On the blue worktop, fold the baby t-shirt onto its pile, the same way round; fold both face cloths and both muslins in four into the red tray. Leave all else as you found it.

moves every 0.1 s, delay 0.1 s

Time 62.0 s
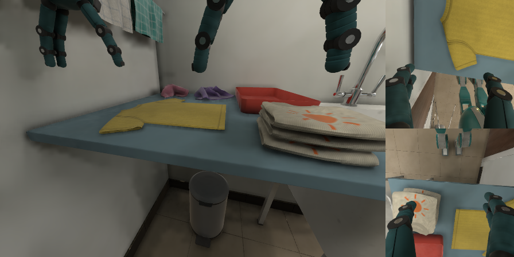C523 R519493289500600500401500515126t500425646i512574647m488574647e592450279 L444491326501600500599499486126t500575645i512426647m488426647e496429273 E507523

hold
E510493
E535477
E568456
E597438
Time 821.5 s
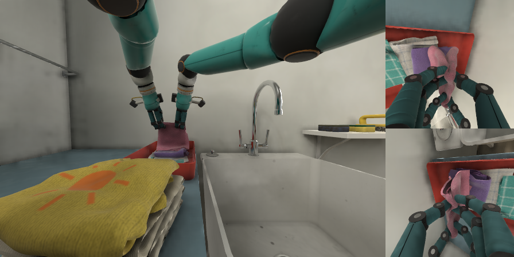C503 R486501386482582554494554416001t500494645i512516643m488509649e544462297 L467502386519582554495446584003t500509645i512489645m488491647e477454283 E497503

R501505478 L500503480
R501503481 L500502481499500501500
R501503481499500500500 L500502482
R501503481 L500503482499500500500
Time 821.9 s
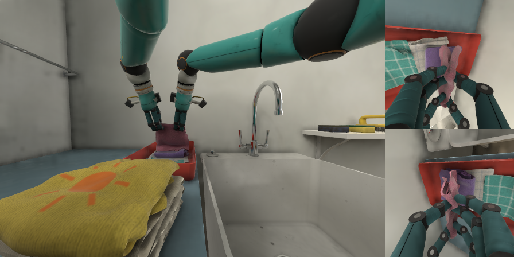C503 R487502376482583553494553415001t500494645i512516643m488509649e555462298 L468504376519583553495447585003t500509645i512489645m488491647e487453277 E497503

R500503485499500500500 L500502485
R500502489 L500501490e506494494
R500501494 L499501495e502496498
hold
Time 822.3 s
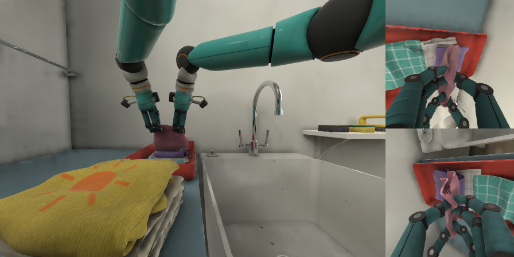C503 R487503371482583552494552415001t500494645i512516643m488509649e559462298 L468504371519583552495448585003t500509645i512489645m488491647e490451274 E497503

hold
hold
hold
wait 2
R500501497 L500501497
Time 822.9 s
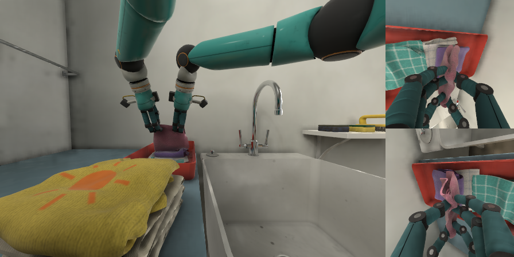C503 R487503371482584552494552415001t500494645i512516643m488509649e559462298 L467504371519583552495448585003t500509645i512489645m488491647e490451274 E497503

R500502493 L500502493
R501504488 L500503488500501500500
R500505485499500500500 L500503486
R499505485 L499504485499500500500
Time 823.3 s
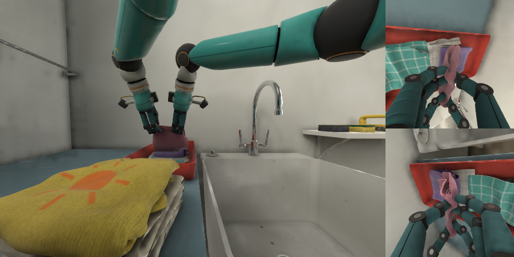C503 R486504367482584552494552415001t500494645i512516643m488509649e561462298 L467506367519583552496448585003t500509645i512489645m488491647e492451272 E497503

R499505485 L499506485
R500507485499500500500e507498499 L499507485
R500508486 L499507486
R499508486 L499508487499500500500
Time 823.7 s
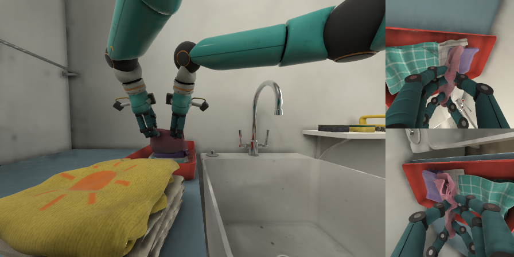C503 R486507360482584551494551414001t500494645i512516643m488509649e564462298 L467508360519584551495449586003t500509645i512489645m488490647e496452269 E497503

R499510486499500500500 L498510487
R499509487 L499509487
R499510488499500500500 L499509488499501500500e505501495
R499511488498500500500 L499511489e502497497
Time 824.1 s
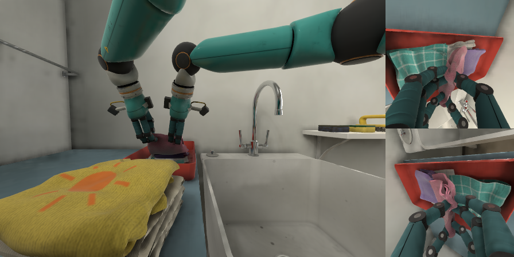C503 R485511355482585550494550414001t500494645i512516643m488509649e566463298 L466512355519584550495450586003t500509645i512489645m488491647e499454266 E497503

R499512489 L499512490498500500500e502494496
R500513490499500500500 L499513490e502497497
R500513492499500500500 L500512491e502498497
R500511494499500500500 L499511494499500501500e501500499
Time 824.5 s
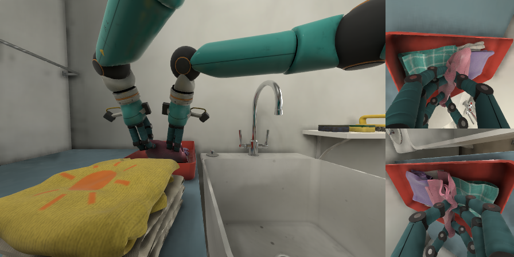C503 R485516350482585549494548413001t500494645i512516643m488509649e567466298 L466517350519585548496452587003t500509645i512489645m488490647e500452265 E497503

R500508495499500500500 L499508496
R500505497
L500499500
L500500500
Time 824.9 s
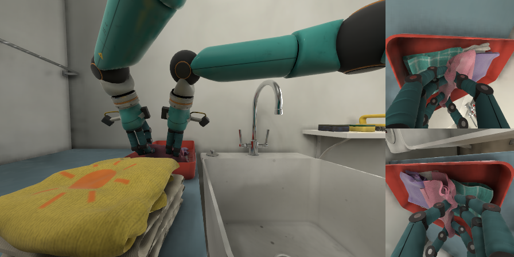C503 R485518349482586548494548412001t500494645i512516643m488509649e567467298 L466520349519586548496452588003t500509645i512489645m488490647e500452264 E497503

hold
hold
R501503498499500500500t500529482 L500503498t500473483i500518491
R501506496t500518489i500496500m500479489 L500506496499501500500t500482490i500511495m500515492e499497500
R500505496499500500500t500496498i500504502m500500496 L500505496498501500500t500502498i500497500m500498498e498497501
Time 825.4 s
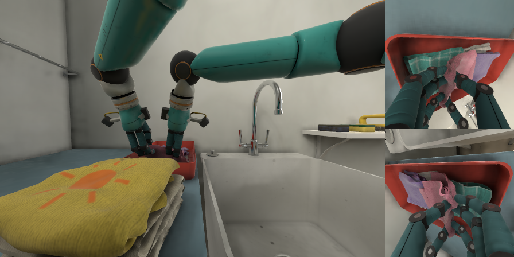C503 R485520348482586547495547412002t500494645i512516643m488509649e568468298 L466522348519586547496453588003t500510645i512488645m488490647e500452265 E497503

R500503497498500500500t500481501i500509504m500515498 L500501497498500500500t500516501i500487502m500485500
R500502497t500478501i500510503m500518498 L500502496498500500500t500518501i500485502m500484500
R500499497498500500500t500478501i500508502m500519499 L500500497498500500500t500518501i500486501m500484500
R500497496498500500500t500491500i500503501m500509500 L500498497498500500500t500508500i500494500m500492500
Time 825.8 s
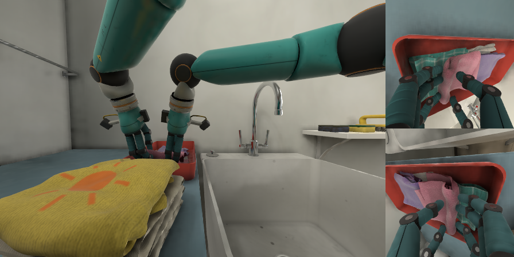C503 R485521346482588544495544411034t500474646i512525646m488524646e568468298 L466522346519588544496456590034t500526645i512475647m488476647e500452265 E497503

R500498497498500500500t500498500i500501500m500502500 L500498497498500500500t500502500m500498500
R500498497498500500500t500502500 L500498497498501500500t500498500i500501500
R500498497498500500500t500502500 L500498497498501500500
R500497497498500500500 L500497497498500500500m500501500
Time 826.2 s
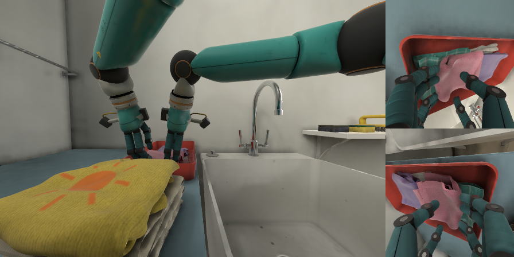C503 R485520345482589542495542409038t500472646i512526647m488527646e568468298 L466522345519589542497458591038t500528645i512473646m488473646e500451264 E497503

R500497497497499500500 L500497496497500500500
R500495496497499500500 L500495496497500500500
R500493496497500500500 L500493496497500500500
R500490496496500500500 L500491496496500500500
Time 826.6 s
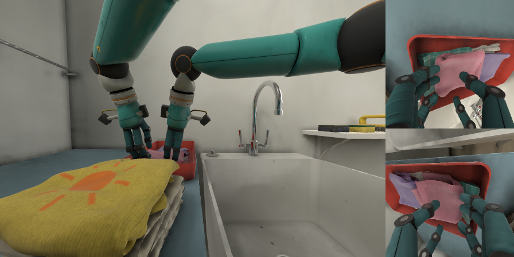C503 R485518343481590538496538408037t500472646i512526647m488526646e568467298 L466520343519590538497462592037t500527645i512474647m488474646e500450264 E497503

R500489496495500500500 L500489496495501500500
R499485497495499500500 L499485497495501500500
R499481499495499500500 L499481498495500500500
R499477502495500499500 L498476502495500500500
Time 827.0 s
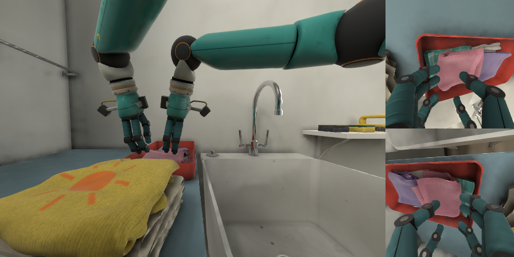C503 R485512341481593531496530405037t500473646i512526647m488526646e566463298 L465513342519593531498469595036t500527645i512474647m488474646e498446264 E497503

R497473506495500499500 L497473505495501500500
R496471511496500500500 L496472510495501500500e485485507
R496471514496500500500 L495472513496500500500
R495471514496500500500 L494471513496500499500e482494513
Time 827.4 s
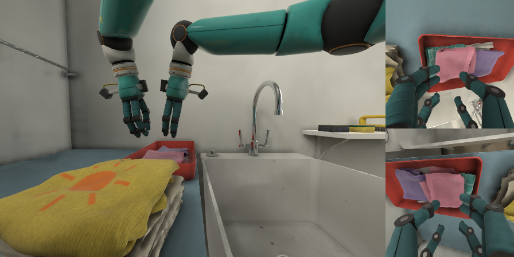C503 R484501344481595525496525403037t500473646i512526647m488526646e562459297 L464503345519595524499475597036t500527645i512474647m488474646e494442267 E497503

R494474512496500500500 L494474511495500499500e483500514
R496484507 L496485507497500500500e489499508
Le497499502
R501500500500500500500
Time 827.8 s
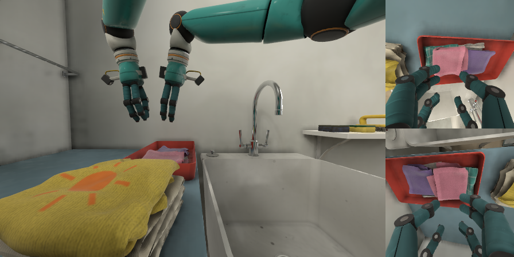C503 R482492348481596520497520402037t500473646i512526647m488526646e554454296 L462494348520596520499480598036t500527645i512474647m488474646e487440272 E497503

L501499500
hold
hold
hold
R502501502499503501500t500491500i500509500m500509500 L492499497
